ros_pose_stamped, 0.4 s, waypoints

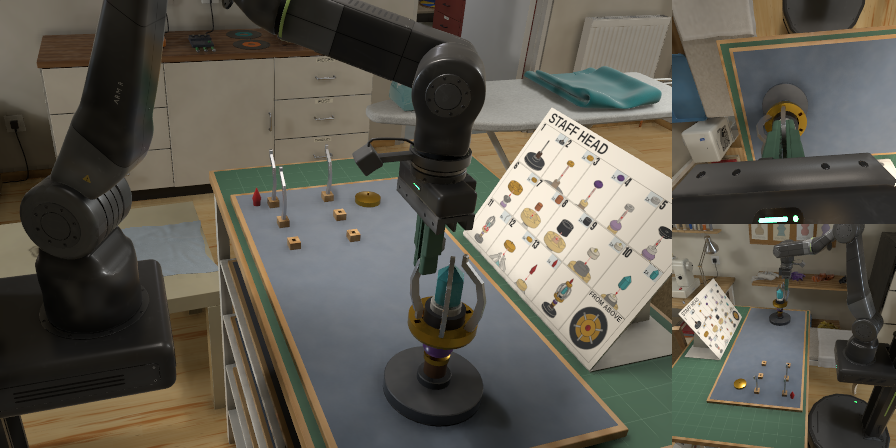R 475 -300 1100, 0 0 -100, -2 100 0, 5. Base. Camera 146 -908 1539, 28 82 -50, 95 -30 4
pose: {position: {x: 0.4753, y: -0.3000, z: 1.1004}, orientation: {x: 0.010, y: -1.000, z: -0.001, w: 0.000}}
gripper: {position: 0.0052}
base: {forward: 0.0000, left: 0.0000, turn_left: 0.000}

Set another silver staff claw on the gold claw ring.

pose: {position: {x: 0.4751, y: -0.2992, z: 1.0904}, orientation: {x: 0.012, y: -1.000, z: 0.000, w: 0.000}}
gripper: {position: 0.0002}
base: {forward: 0.0000, left: -0.0002, turn_left: 0.000}
